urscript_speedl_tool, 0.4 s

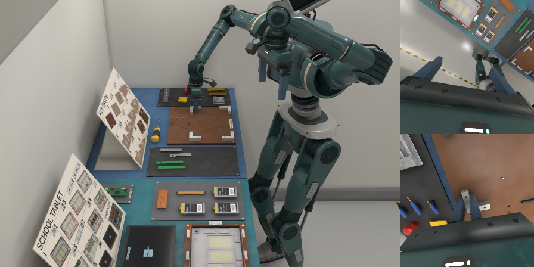R -23 1087 1981, 0 100 0, 1 0 -100, 13. L 202 588 1192, 0 100 0, -34 0 94, 110. Base. Camera 1109, 0 53 85, 100 0 0

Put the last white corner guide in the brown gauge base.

speedl(in_tool([0.000, 0.000, 0.000, 0.00, 0.00, 0.00]), a=5) # right
rq_move(192) # right
speedl(in_tool([0.000, 0.000, 0.000, 0.00, 0.00, 0.00]), a=5) # left
rq_move(0) # left
set_base([0.000, 0.000, 0.000])
